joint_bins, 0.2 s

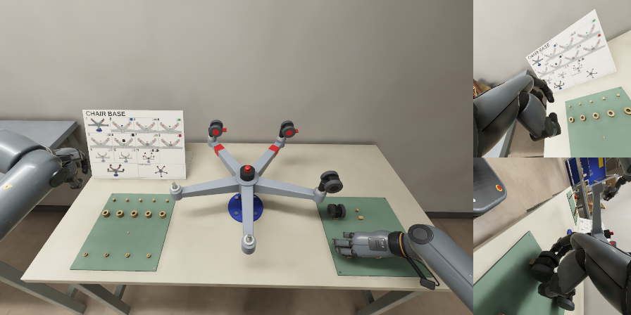R joints -34 47 12 111 91 -54 -109, 369 -428 43, 49 -10 -86, 19 98 -1, 64, tips 17 6 123, 27 87 124, 6 87 125, -13 40 67. L joints 19 58 -17 112 38 -76 44, 602 348 261, 1 0 -100, -98 -17 -1, 10, tips 18 -28 108, 26 -65 109, 6 -43 75, -13 -41 67. Torso joints 682. Base. Head -10 43. Camera 132 -14 716, 72 -13 -68, -17 -98 0

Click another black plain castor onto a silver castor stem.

128 128 128 128 128 128 128 141 128 133 128 127 123 128 128 124 128 128 128 128 128 128 128 128 128 128 128 28 128 128 128 128 128 128 128 128 128 128 128 128 128 128 128 128 128 128
